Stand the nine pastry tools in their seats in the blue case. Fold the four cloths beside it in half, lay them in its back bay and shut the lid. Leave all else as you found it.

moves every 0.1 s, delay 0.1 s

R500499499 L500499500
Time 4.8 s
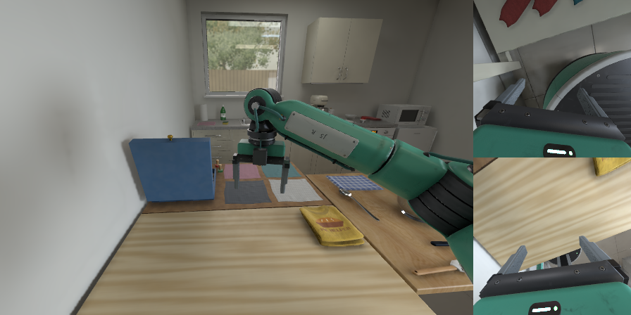C520 R516566355500600500598500481110e590544309 L449766273504599515592502462110e418657196 E511521

E491502
E469507
E437514
E405521
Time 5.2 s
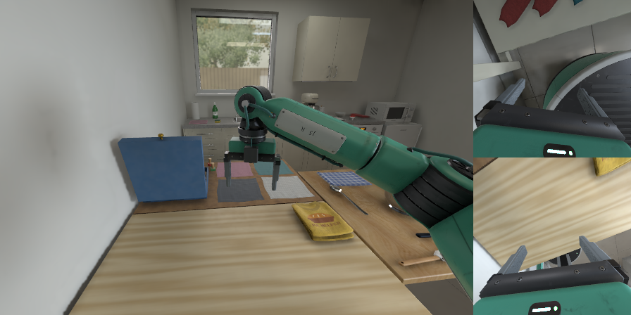C521 R507566356500600500599500488110e584543315 L446765269503599515595502469110e421656190 E507522

E378527
E362530
E359531
E369529
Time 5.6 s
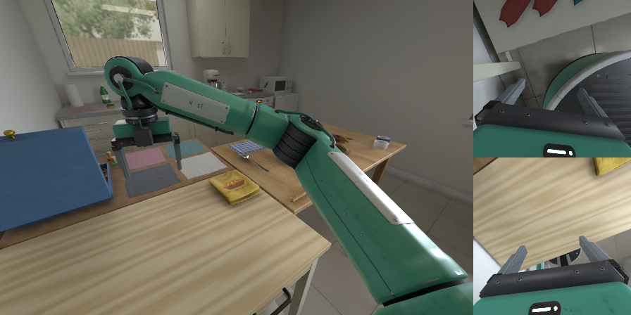C529 R431562336500600500589500546110e517540347 L430762230494599515596502528110e454653151 E472529

E391524
E422517
hold
hold
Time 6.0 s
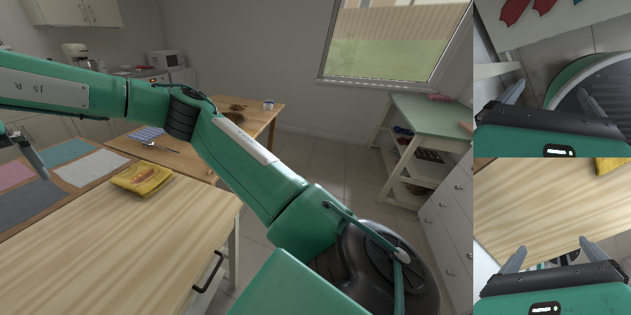C533 R395560303500600500565500576110e471538344 L433760204489599511579502561110e485651139 E451534

hold
hold
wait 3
E495500
E474500
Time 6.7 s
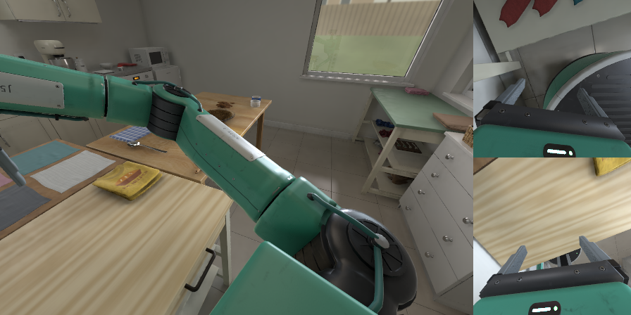C534 R392560299500600500562500578110e466538343 L434760202489599511576502565110e488651139 E448534

E442500
E412500
E395500
E398500
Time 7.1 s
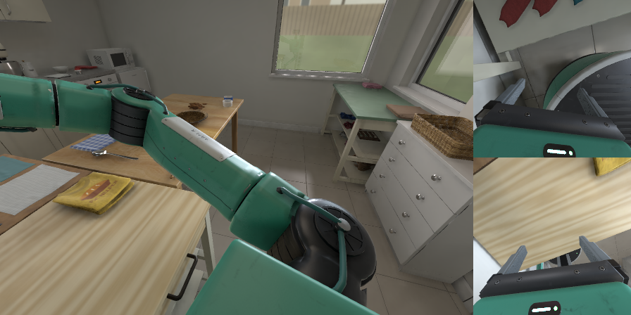C534 R377560268500600500540500592110e437538330 L442760185486599508557502582110e511651138 E434534

E421500
hold
hold
hold
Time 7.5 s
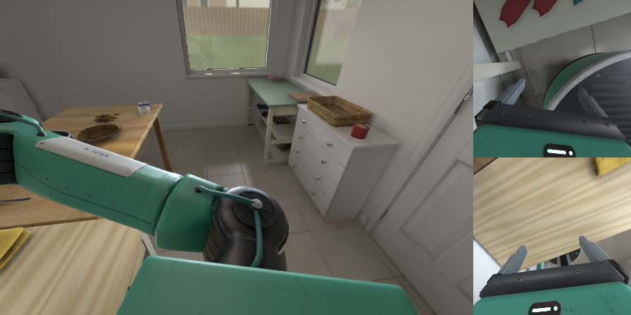C534 R369560227500600500509500600110e407538305 L458760169485599503528502596110e538651146 E415534

hold
hold
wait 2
E503500
E517500
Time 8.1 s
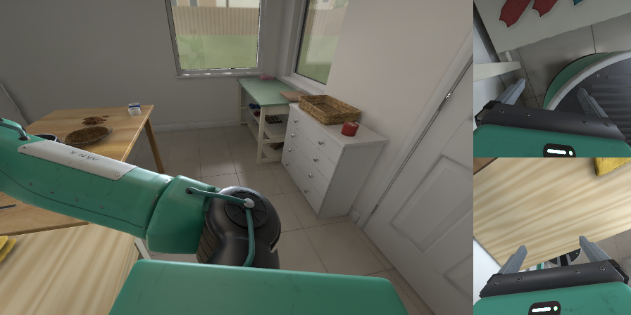C534 R369560225500600500508500600110e406538304 L458760168485599503527502596110e539651146 E414534

E541500
E570500
E599500
E624500
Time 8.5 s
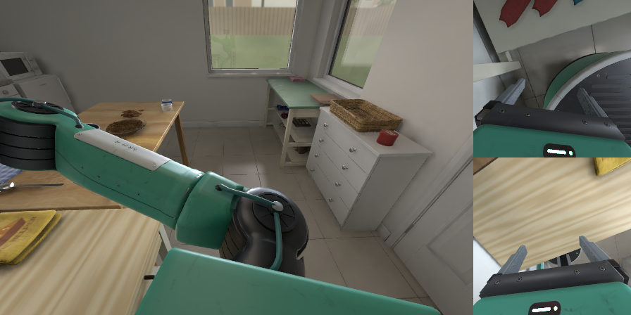C534 R372560251500600500527500596110e423538321 L448760178485599506545502589110e523651140 E426534

E645500
E658500
E666500
E666500
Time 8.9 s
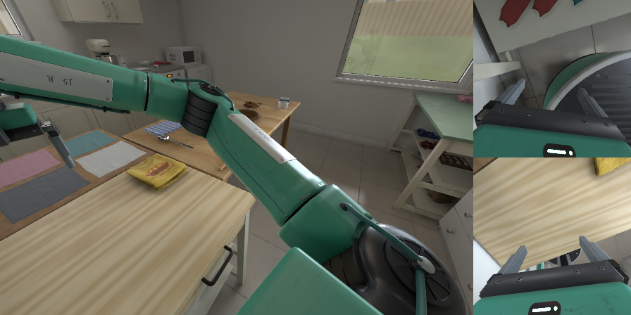C534 R421560330500600500584500554110e506538348 L430760224493599514593502537110e461651147 E467534

E660500
E646500
E627500
E602500
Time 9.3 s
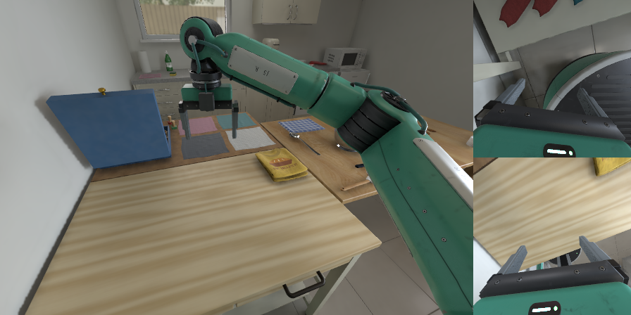C534 R503560357500600500600500491110e581537319 L445760268503599515596502471110e422651188 E505534

E573500
E543500
hold
hold
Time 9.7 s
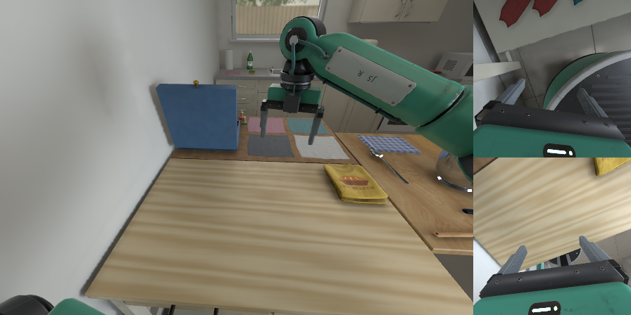C534 R535560352500600500594500467110e601537296 L457760281507599514586502449110e415651209 E519534

hold
hold
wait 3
B498494499
B493483498
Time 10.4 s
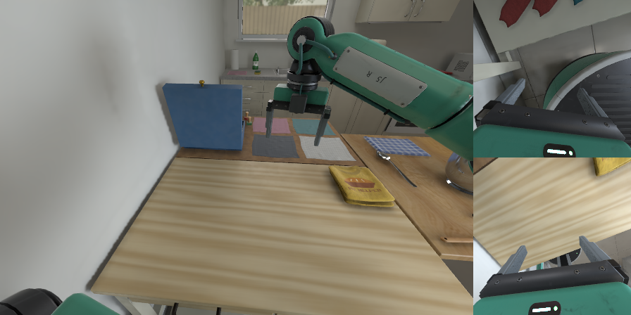C534 R537560352500600500594500465110e602537295 L458760281507599514585502448110e415651210 E520534

B488470497
B485460496
B482452495
R501500499 B479446494
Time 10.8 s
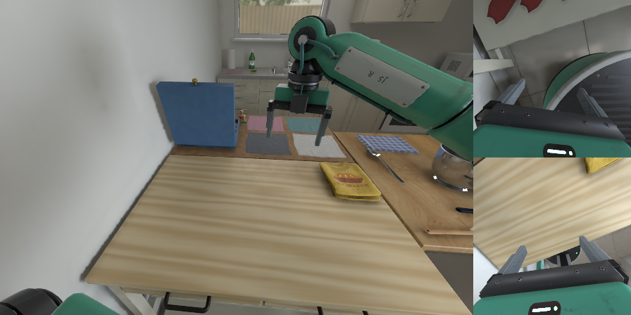C534 R537560351500600500594500465110e604537294 L458760281507599514585501448110e415650210 E520534

B478443494
B478443494
B479446494
B481451494
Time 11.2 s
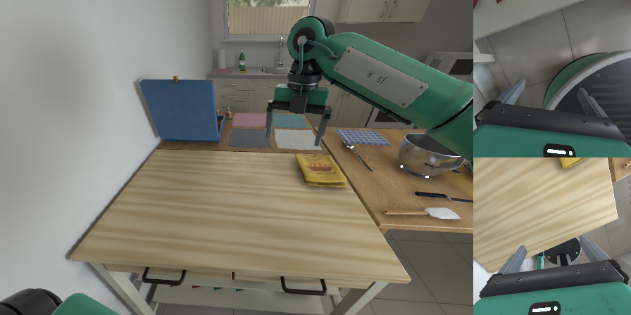C534 R537560351500600500594500465110e602538295 L458760281507599514585502448110e415651210 E520534

B484458495
B487468497
B492479498
B497491498
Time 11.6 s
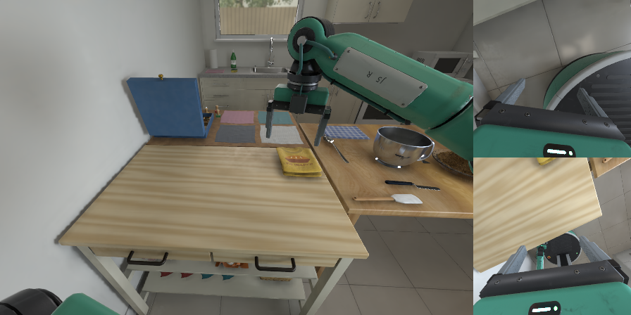C534 R537560352499600500594501465110e602538295 L457760282506599514585502448110e414651211 E520534

B504495492
B513491480
B523483465
B531475451
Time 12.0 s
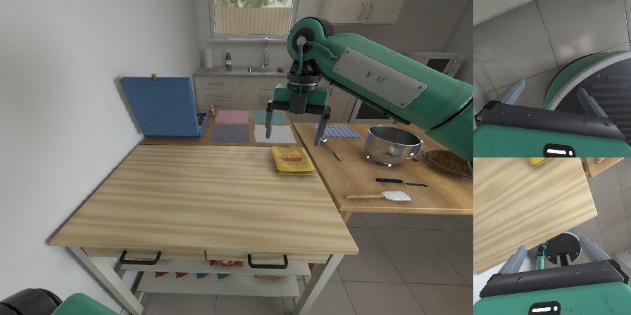C534 R537560352500600500594500465110e604538295 L459760282507599514585501448110e417651211 E520534

B538470441
B542467434
B543465431
B542465432
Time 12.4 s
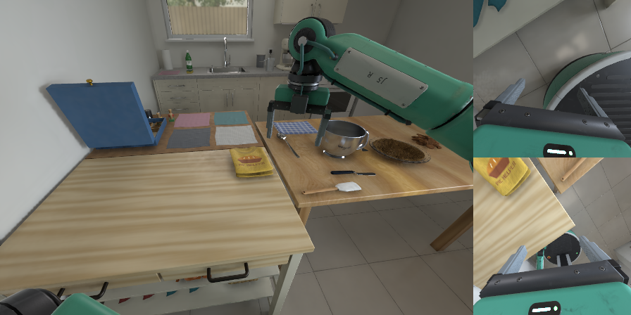C534 R537560352500600500594500465110e608538293 L458760281507599514585501448110e418651214 E520534

B538468437
B533473445
B527479457
B519486471
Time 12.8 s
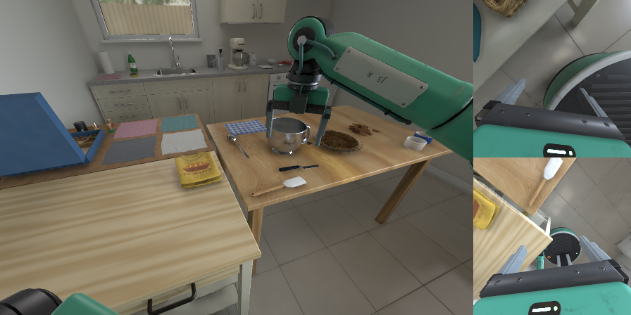C534 R537560351499600500594501465110e604537294 L457760281507599514585502448110e415650212 E520534

B508494486
hold
L499500499 B500500499
B502499498
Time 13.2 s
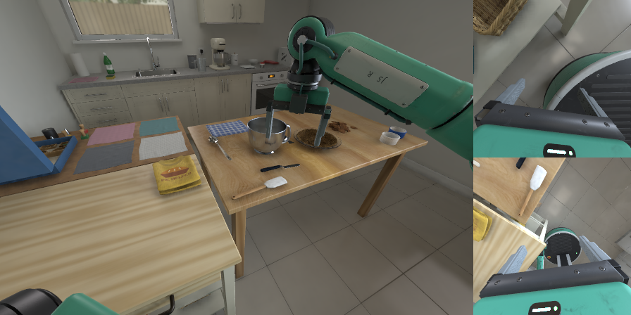C534 R537560351500600500594500465110e603537295 L458760281507599514585502448110e415651210 E520534

B503498496
B504497495
B505497494
B505497493
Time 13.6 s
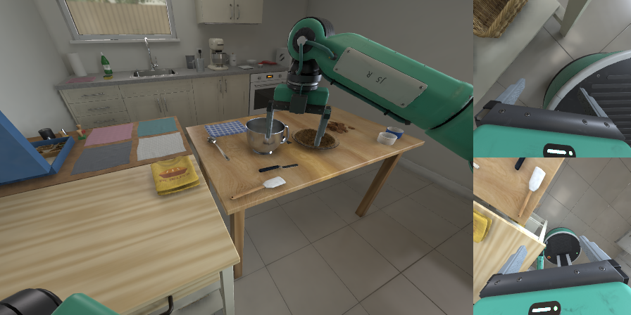C534 R537560352500600500594500465110e603538295 L458760281507599514585502448110e415651210 E520534

B505496491
B506495490
B507495490
B507495489
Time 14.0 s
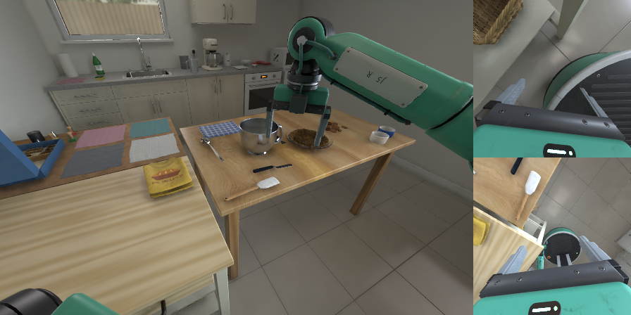C534 R537560352500600500594500465110e603538295 L458760281507599514585502448110e415651211 E520534

B507494488
B508494488
B509494487
B509494487
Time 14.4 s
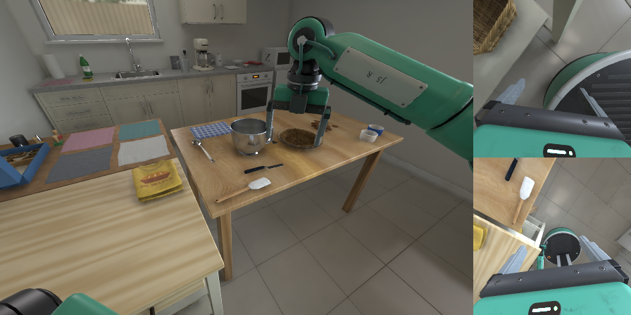C534 R537560352500600500594500465110e604538295 L458760281507599514585502448110e415651211 E520534

B508494487
B508494487
B508494487
B508494487
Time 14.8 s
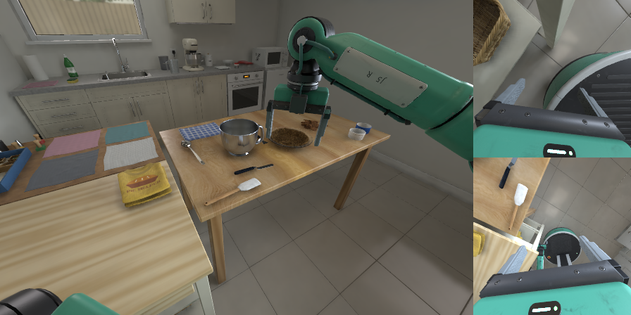C534 R537560351500600500594500465110e604538294 L458760281507599514585502448110e415651211 E520534

B508494487
B508494488
B508494489
B507495489
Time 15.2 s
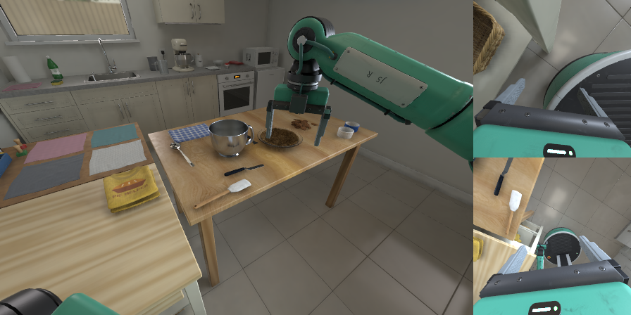C534 R537560352500600500594500465110e603538294 L458760281507599514585502448110e415651211 E520534

B506496490
B506496491
B505496492
B504497493
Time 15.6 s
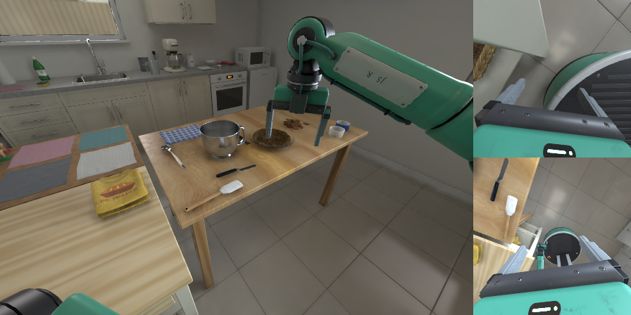C534 R537560351500600500594500465110e603538295 L458760281507599514585502448110e415651210 E520534

B504497494
B503498496
B502498497
hold
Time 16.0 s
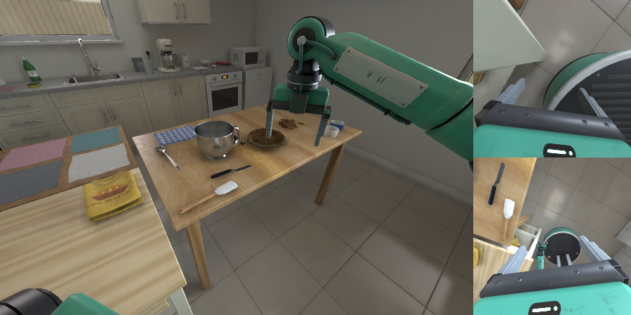C534 R537560351500600500594500465110e602538295 L458760281507599514585502448110e415651210 E520534

B501500499
B501500499
B501499498
B502498497
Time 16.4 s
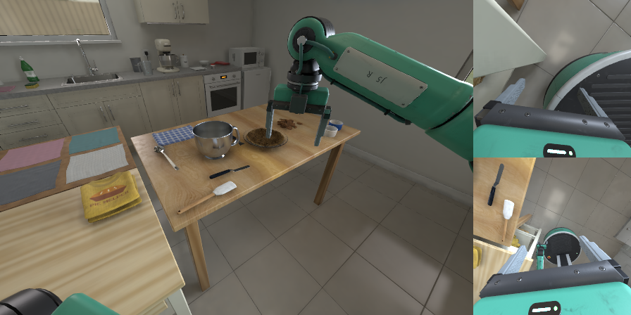C534 R537560351500600500594500465110e603538295 L458760281507599514585502448110e415651210 E520534

B503498496
B503498495
B503498494
B504497494
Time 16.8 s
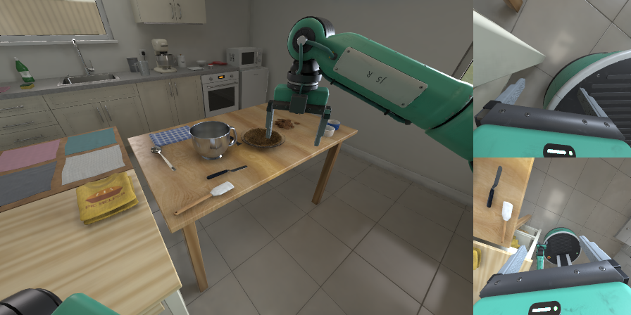C534 R537560352500600500594500465110e603538294 L458760281507599514585502448110e415651210 E520534

B504497494
B504497494
B504498495
B503498496
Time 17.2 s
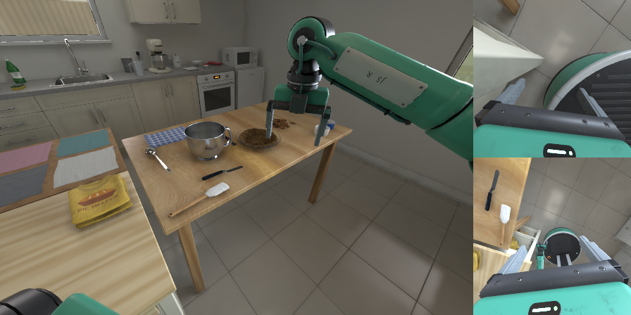C534 R537560352500600500594500465110e603538295 L458760281507599514585502448110e415651210 E520534

B502498496
B502498497
hold
hold
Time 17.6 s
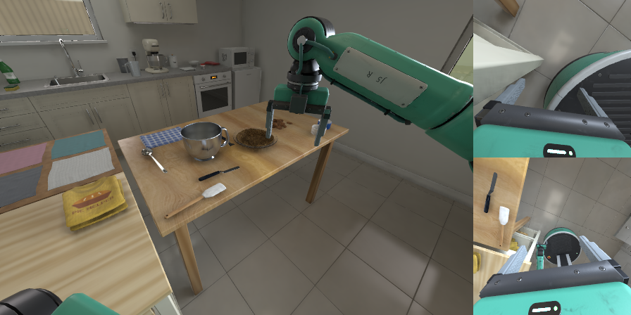C534 R537560352500600500594500465110e603538295 L457760281506599514586502449110e415650210 E520534

R500499499
hold
hold
hold
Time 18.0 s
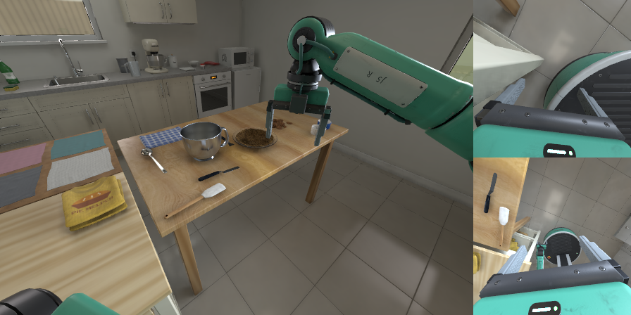C534 R537560352500600500594500465110e603538295 L457760281505599514586502449110e415650210 E520534

L500499500500500500500
hold
hold
hold
hold
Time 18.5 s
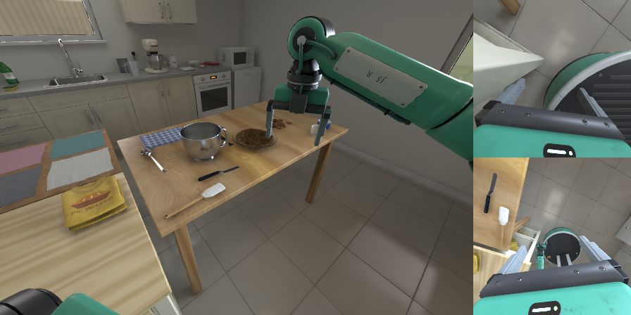C534 R537560352500600500594500465110e603538295 L457760281505599514586502449110e415651209 E520534

hold
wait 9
B499497500
B494488500
B486476500
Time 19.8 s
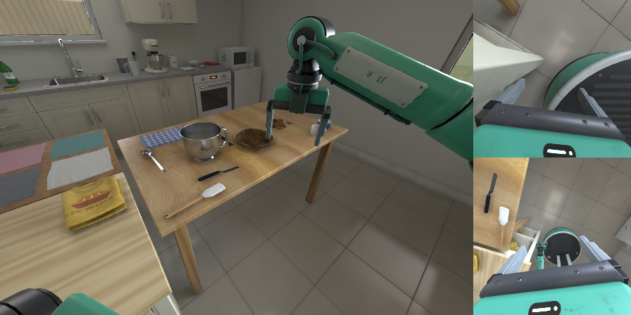C534 R537560351500600500594500465110e604537293 L457760281506599513586502449110e417650208 E520534

B479464500
B475456499
B473452499
B473453500
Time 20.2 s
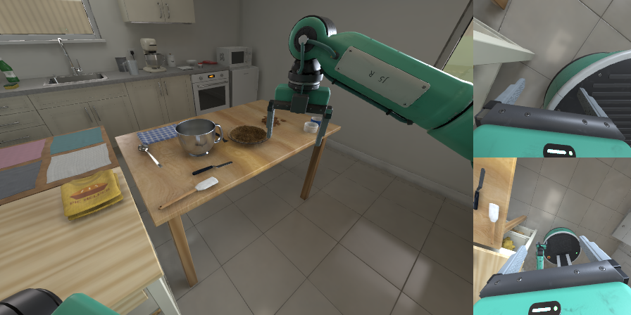C534 R537560351500600500594500465110e605537292 L457760281505599514586502449110e417650207 E520534

B476458500
B481466500
B488478500
B496491499
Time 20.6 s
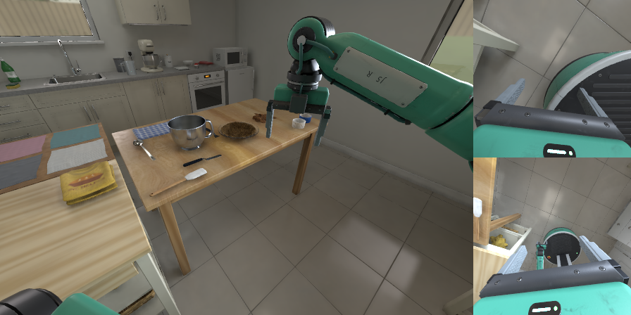C534 R537560352499600500594501465110e602538296 L456760282505599514586503449110e415651210 E520534

B504498496
B514499489
B523497481
B532495474
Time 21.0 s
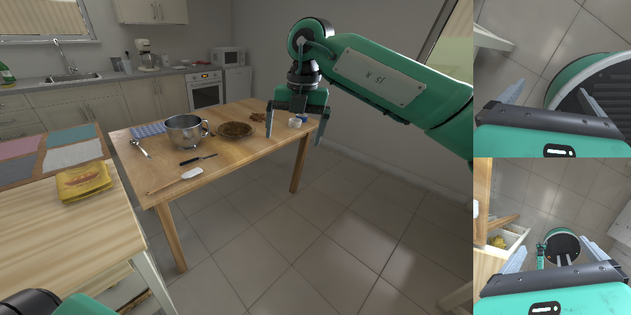C534 R537560352500600500594500465110e605538296 L458760282506599514586502449110e417651213 E520534

B540493468
B547492461
B553491456
B558489452
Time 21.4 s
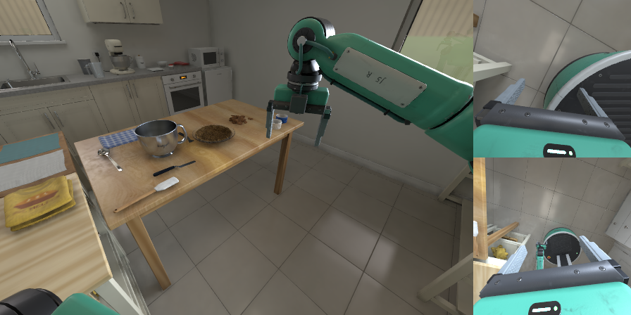C534 R537560352500600500594500465110e606538296 L457760281506599514586502449110e417651214 E520534

B562488449
B564488447
B566488445
B565488445
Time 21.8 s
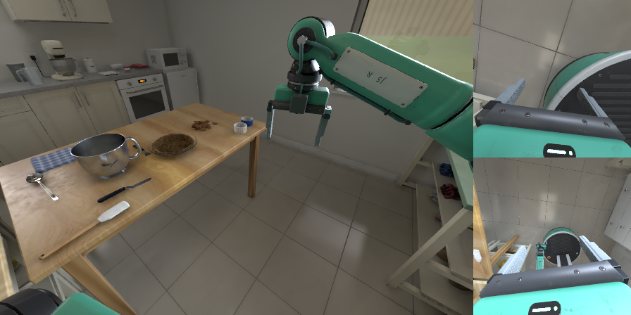C534 R537560352500600500594500465110e603538295 L457760281506599514586502449110e415651210 E520534

B563488447
B561489450
B557490454
B551491458
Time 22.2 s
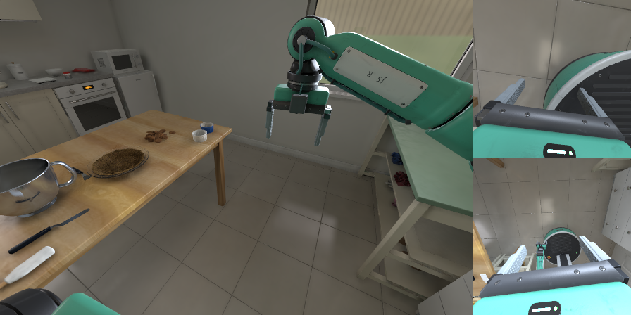C534 R537560351500600500594500465110e603537294 L457760281505599514586502449110e415650209 E520534

B543493464
B536494470
B528495477
B519497484
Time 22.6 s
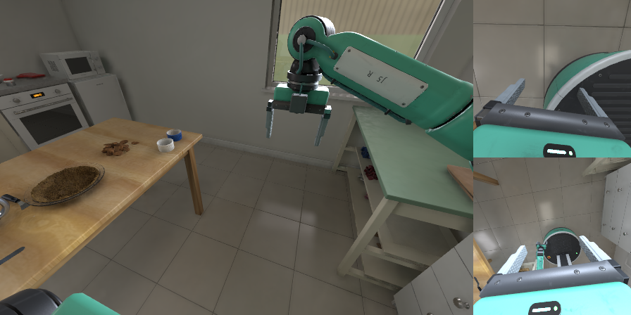C534 R537560351500600500594500465110e604537294 L457760280505599513586502449110e416650211 E520534

B509499492
B504500498
B504501500
B509501500
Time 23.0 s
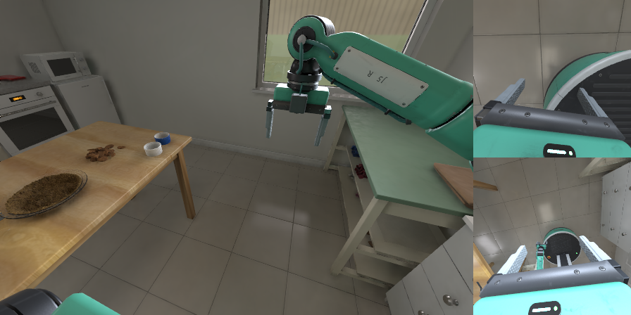C534 R537560351500600500594500465110e603537294 L457760281505599514586502449110e415650209 E520534

B514502500
B520502501
B524503501
B528504500
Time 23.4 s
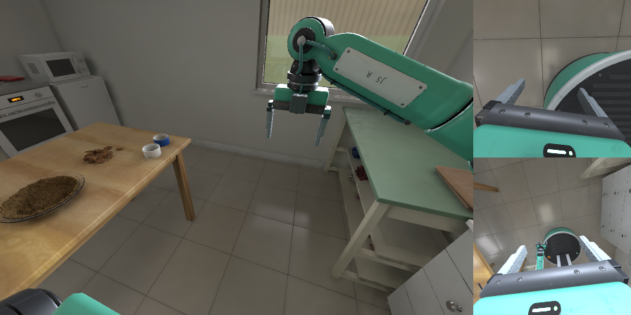C534 R537560352500600500594500465110e603538295 L457760281505599514586502449110e415651210 E520534

B532504500
B537504501
B541505501
B544506500
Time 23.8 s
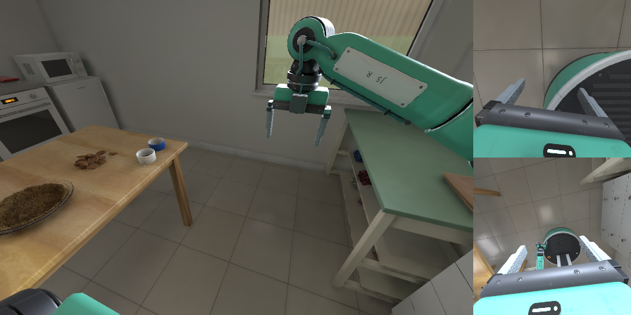C534 R537560352500600500594500465110e603538295 L457760281506599514586502449110e415651210 E520534

B548506500
B551506501
B555507501
B558507501
